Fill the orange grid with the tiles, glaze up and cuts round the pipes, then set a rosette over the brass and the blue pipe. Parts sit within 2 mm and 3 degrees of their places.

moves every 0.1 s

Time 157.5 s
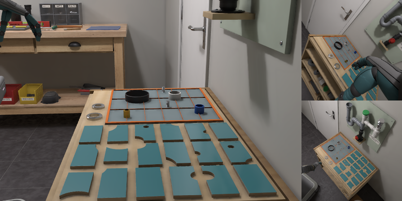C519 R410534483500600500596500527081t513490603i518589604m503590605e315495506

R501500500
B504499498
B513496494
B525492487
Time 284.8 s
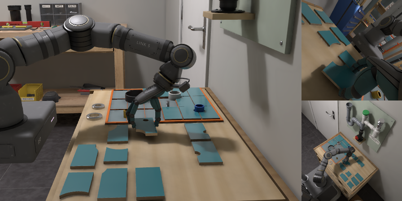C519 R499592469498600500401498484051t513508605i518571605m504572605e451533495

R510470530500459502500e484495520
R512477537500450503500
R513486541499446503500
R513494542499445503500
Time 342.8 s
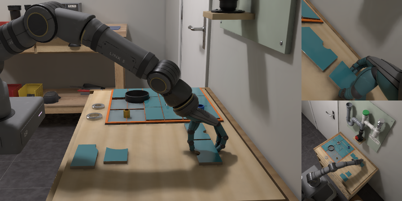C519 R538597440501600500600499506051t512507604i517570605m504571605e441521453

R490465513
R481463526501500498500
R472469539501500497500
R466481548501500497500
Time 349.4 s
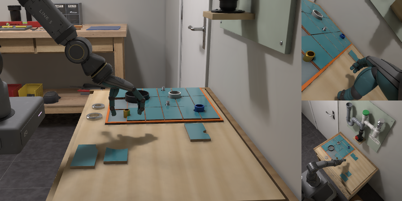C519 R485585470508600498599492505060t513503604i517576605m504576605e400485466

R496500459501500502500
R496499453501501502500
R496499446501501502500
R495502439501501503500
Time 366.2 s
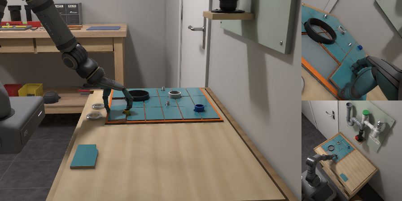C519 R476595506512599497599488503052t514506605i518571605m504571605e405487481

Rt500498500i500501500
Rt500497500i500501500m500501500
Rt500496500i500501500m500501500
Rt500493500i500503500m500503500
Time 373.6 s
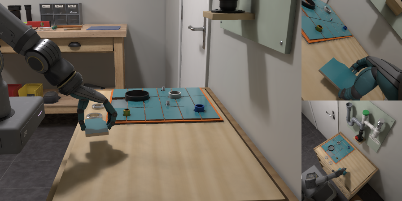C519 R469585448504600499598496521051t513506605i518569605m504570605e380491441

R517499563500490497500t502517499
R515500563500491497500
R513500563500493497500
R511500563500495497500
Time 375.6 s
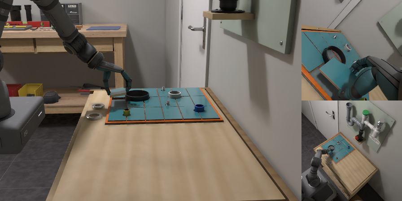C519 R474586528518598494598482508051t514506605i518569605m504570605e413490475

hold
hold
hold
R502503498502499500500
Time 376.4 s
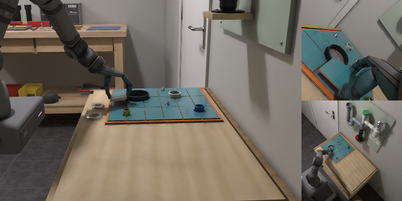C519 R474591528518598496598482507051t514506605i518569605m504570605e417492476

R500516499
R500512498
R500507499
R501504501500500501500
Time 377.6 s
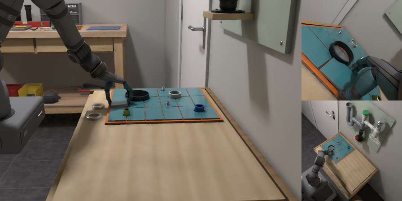C519 R474595528511599500599489508053t512506604i518571605m504572605e421494475

R499502499t500497500i500501500m500501500
Rt500496500i500501500m500501500
Rt500494500i500503500m500503500
Rt500492500m500503500
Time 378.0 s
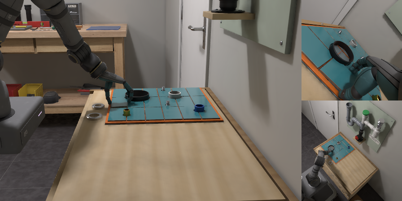C519 R474595528511599500599489508056t512505604i518574605m504575605e421494475

Rt500492500m500502500
Rt501493500
hold
R498500499500501500500t501499500
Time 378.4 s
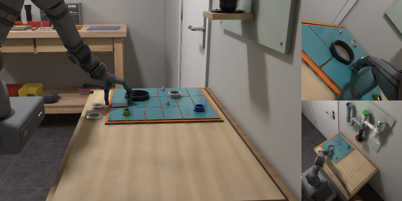C519 R474596528512599500599488508066t512497604i518575605m504576605e421494475

R495500499t500502500
R495500499500501501500t500504500i500501500
Rt500504500
Rt500503500
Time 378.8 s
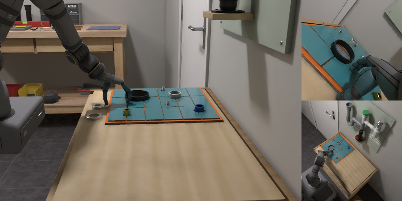C519 R472596528511599499599489507062t513501604i518576605m504576605e420494475

hold
R500499499
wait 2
R500487500t500505500i500495500m500495500
R500476500500501500500
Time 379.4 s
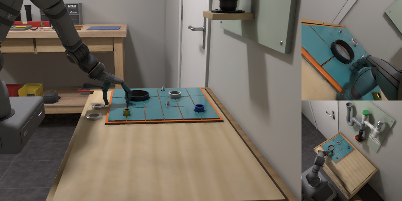C519 R472596528511599499599489507059t513503604i518575605m504575605e420494475

R497474499501505500500t500505500
R494481498501509501500t500504500i500498500
R490487497501515502500t500502500
R487489496500519502500
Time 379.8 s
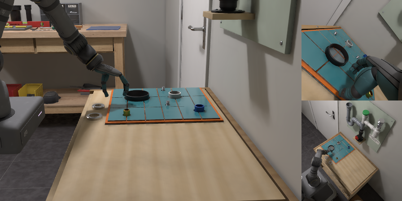C519 R471588527510600499599490498050t513508604i518571605m504571605e413490475

R483494496500522503500
R482499496500523503500
R483505496501523503500
R483508496501523503500
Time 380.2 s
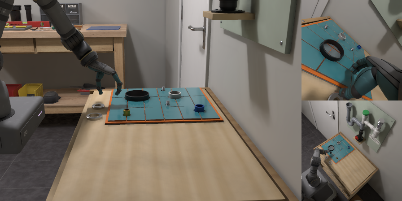C519 R465587526506600498596493473050t513508604i518570605m504571605e413490478

R483510495501523502500
R483510495501523502500
R485510495501522502500
R487509496501521502500
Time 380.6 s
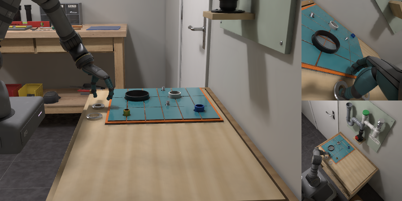C519 R459591525503600498586496449050t513508604i518570605m504571605e417492481

R490507497501518502500e513509504
R493505498501514502500
hold
R499500499501504500500
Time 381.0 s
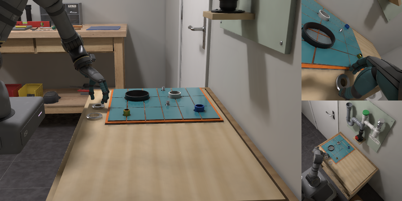C519 R456593524501600499576498435050t513508604i518570605m504571605e420495482

R499500499
hold
R500500499
hold
R501503499
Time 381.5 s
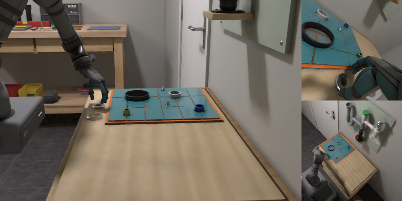C519 R456593524502600499575498434050t513508604i518570605m504571605e420495482

R501510499500500501500
R500515499
R500515499
R500512499t500505500i500495500m500495500
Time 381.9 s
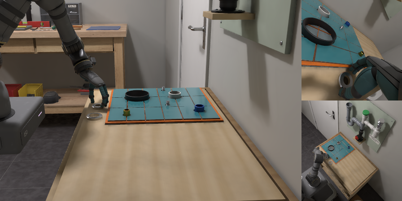C519 R456597524501600499575499434050t513508604i518570605m504571605e423497483

R500507499
Rt500505500i500495500m500495500
R501502499t500504500i500495500m500495500
R501502498499500500500t500504500i500495500m500495500
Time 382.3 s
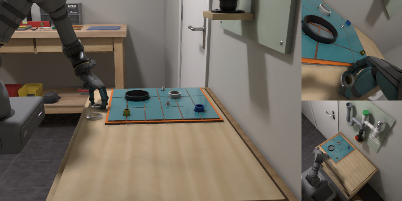C519 R456598524501600499575499434041t512511604i518565605m504565605e424498484

Rt500499500i500501500m500495500
Rt501503500i500498500m500500499
Rt501508499i499496499m500500499
hold
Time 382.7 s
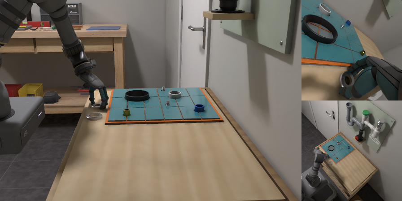C519 R456598524500600499575499434041t513510604i518564605m504564605e424498484

Rm500498500
R501500499
R501494499t500508500i500496500
R502485498
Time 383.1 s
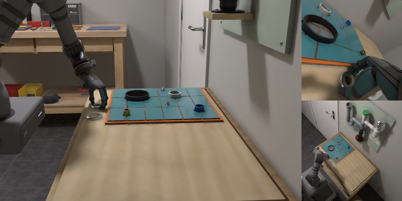C519 R456598524500600499575499434039t513511604i517564605m504563605e424498484

R506472494500496499500
R511463489500491500500
R518459481500485500500
R524461476500480500500
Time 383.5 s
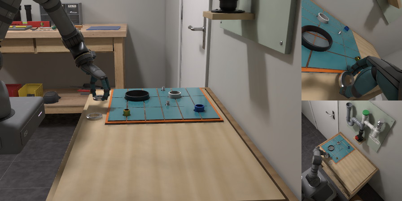C519 R459588521501600499580499440039t513512605i518564606m504564605e415491478

R527473473500478500500
R529485472499477500500
R529495472500477500500
R530499471500477500500
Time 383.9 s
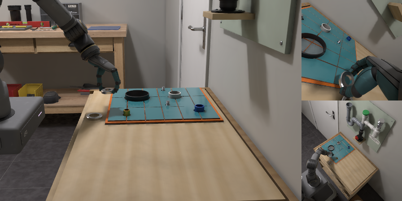C519 R468581513501600499593499462039t513512605i518564606m504564605e402486474

R529500471500477499500
R529500472500477499500
R526500474500478499500
R523500478500479500500
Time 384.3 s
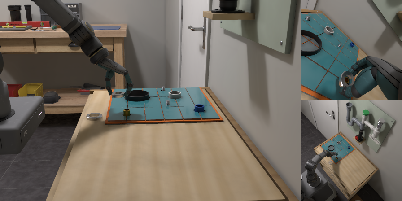C519 R478581504502600499599498488039t513512605i518564606m504564605e399485472

R518499482500483500500
R513499487500486500500
R508499492
hold
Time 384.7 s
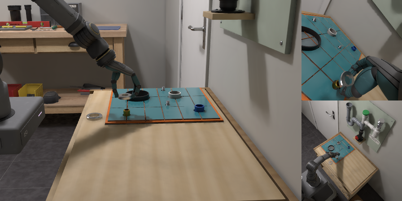C519 R483581499502600499600498505039t513512605i518564606m504564605e400485469

hold
hold
R500510501501500501500
R500520502501500503500t499507499i500495499
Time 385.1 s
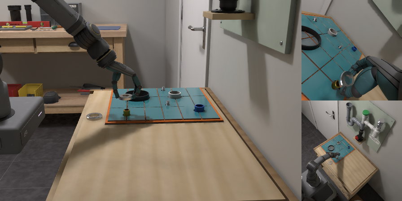C519 R483582499501600500600499506039t512512605i518564606m504564605e401486469

R500525502
R500524501
R500518500
R500513500
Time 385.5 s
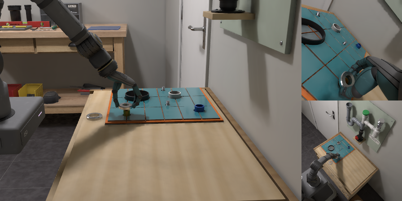C519 R483590500499600500600501506039t511512604i518563605m504564605e408488466

R500509500
R500508499
R500509499
R500511499t502508499
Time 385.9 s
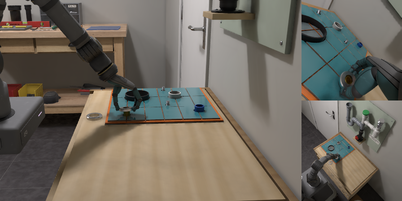C519 R483592500499600500600501506039t511512604i518564605m504564605e411489466

R500511499
R500510500t501505500i500496500
R500506500t500501500i500498500m500499500
Rt499499500i500499500m500502500
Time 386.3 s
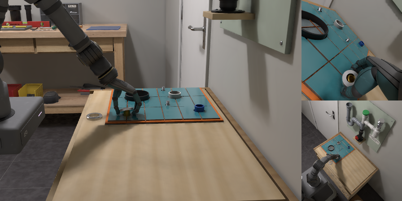C519 R483595500499600500600501506037t512513604i518564605m504563605e413490465

Rt499498500i500501500m500503500
Rt500496500i500503500m500504500
Rt500496500i500504500m500504500
Ri500505500m500504500
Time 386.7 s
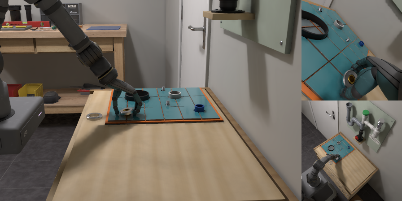C519 R483595500499600500600501506044t511510604i518566605m504567605e413490465

Rt500498500i500505500m500504500
Ri500505500
Rm500503501
hold
hold
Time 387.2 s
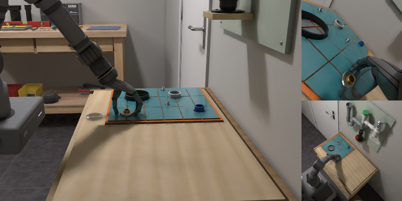C519 R483595500499600500600501506049t511508604i518571605m504569605e413490465

R500488499t501496500i500504500m500508500
R499477499i500503500
R495473500500504500500t501497500m500505500
R490479500500509500500m500499500
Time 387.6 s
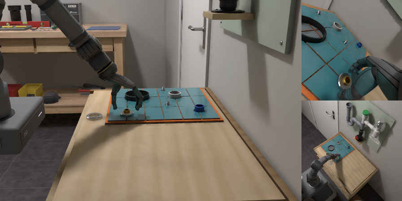C519 R482590499499600500600501505057t512505604i518574605m503576605e408488467

R483485500500515500500
R478488500500519500500
R473491500500522499500
R472497500500523499500
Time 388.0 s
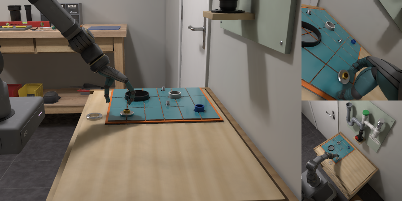C519 R476585500500600500599500486057t512505604i518574605m503574605e400485472

R472503500500523499500
R472507500500523500500
R472511500499523500500
R473513500499523500500
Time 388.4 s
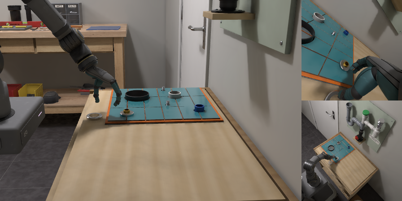C519 R466587500501600500592499460057t512505604i518574605m503574605e396484475

R475514500499522500500
R479513499500521500500
R483511499500517500500
R488508500500514500500
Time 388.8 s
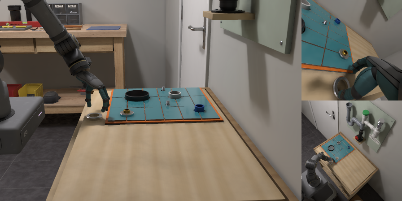C519 R459591499501600500580499439057t512505604i518574605m503574605e402486475

R493505500
Re509502498
hold
hold
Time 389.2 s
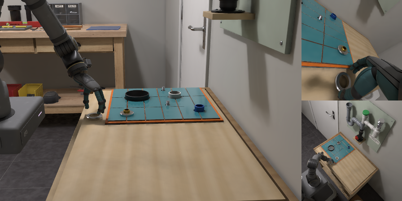C519 R457593500501600499575499434057t512505604i518574605m504574605e405486474

hold
hold
R501506499
R501513498499501500500
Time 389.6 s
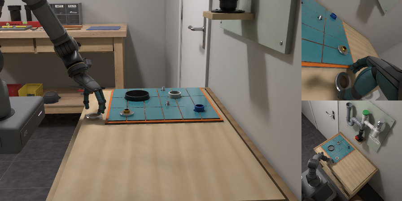C519 R457594500501600499575499434057t512505604i518574605m504574605e405487474

R501516498
R501514498t501503500i499497500m500497500
R500509499t501506500i499495500m500495500
R500505499i500495500m500495500
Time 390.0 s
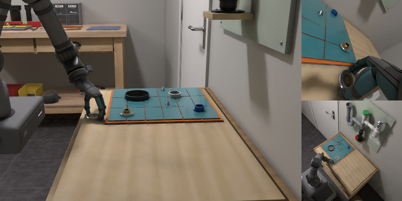C519 R457598499501600498574498433050t513508604i517570605m504571605e412489474

Rt500505500i500495500m500495500
Rt500505500i500495500m500495500
Rt500501500i500499500m500499500
Rt500505500i500498500
Rt501508500i500497500m500499500
Ri500496500
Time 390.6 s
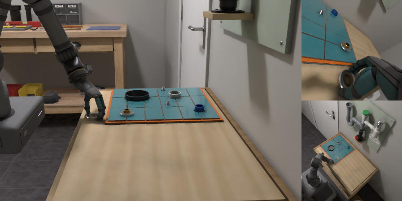C519 R457598499501600499574498433047t513508604i518568605m503569606e412489474

Rt501508500m500497500
Rt501508500i500496500
R501498499m500497499
R501490499
R505475500500498500500i500496499
R513457501500496500500
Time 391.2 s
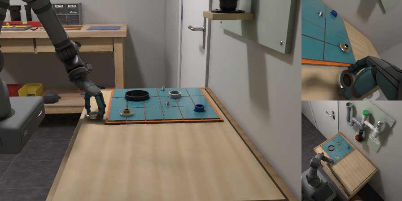C519 R457595499501600498575498433046t513509605i518568605m503568605e409488474

R525449502500493500500
R536451503500491500500
R545464504500489500500
R549480504500488500500
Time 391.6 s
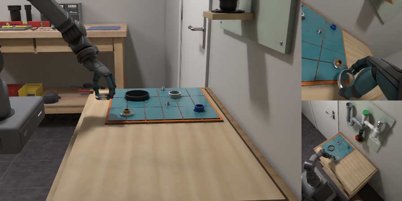C519 R465581500501600499579498439046t513509605i518568605m503568605e397484475

R550492504500487500500
R550498504500487499500
R550500504500487499500
R550500504500487499500
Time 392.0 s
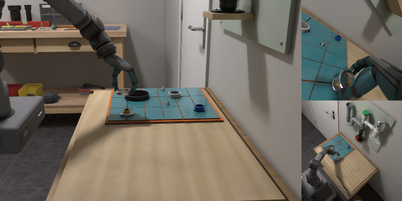C519 R483578502501600499588498453046t513509605i518568605m503568605e409488470

R550500504500488500500
R550500505501488500500
R549500504501488499500
R549500504501487499500
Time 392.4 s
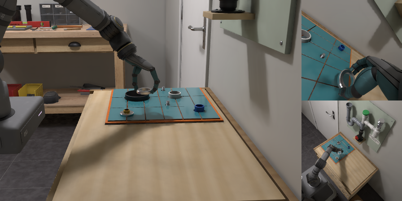C519 R500578504501600499594499466046t513509605i518568605m503568605e420494467

R549500504500487499500
R550500505500487499500
R550500505500487499500
R550500505500488499500
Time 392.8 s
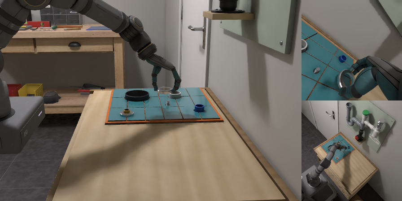C519 R516578506501600499598498480046t513509605i518568605m503568605e431502465

R549500505500488500500
R549500505501488500500
R546499505501487500500
R542499504501488499500
